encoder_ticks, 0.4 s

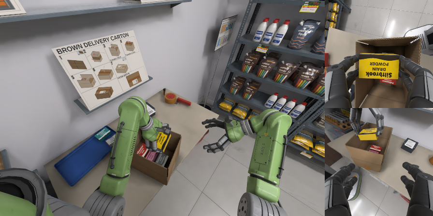R joints 17 -8 76 50 129 -159 77, 505 -123 270, 3 79 -61, 99 4 10, 110, tips 18 -63 147, 18 63 147, -18 63 147, -18 -63 146. L joints -5 -33 90 73 85 -153 63, 457 83 249, 19 -35 -92, -93 24 -29, 82, tips 18 49 147, 18 -49 147, -18 -49 147, -18 49 147. Torso joints 778. Base. Camera 114 15 781, 72 14 -68, 19 -98 0
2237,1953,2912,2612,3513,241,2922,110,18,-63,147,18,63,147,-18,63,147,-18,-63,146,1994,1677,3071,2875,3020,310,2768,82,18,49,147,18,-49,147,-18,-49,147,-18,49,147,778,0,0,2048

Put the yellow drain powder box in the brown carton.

2237,1952,2913,2612,3514,241,2922,109,18,-63,146,18,63,147,-18,62,146,-18,-62,146,1971,1768,3012,2686,2979,310,2779,67,18,31,145,18,-20,144,-18,-21,144,-18,19,144,778,0,0,2048
